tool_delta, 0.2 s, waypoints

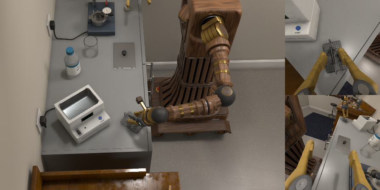R 32 1441 1524, 18 44 -88, -98 3 -18, 100. L 19 1552 897, -49 78 38, 61 -1 80, 32. Camera 1615, 3 83 55, 100 -4 0

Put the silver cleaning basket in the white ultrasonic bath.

R500500500500500500500 L499500503500500500500
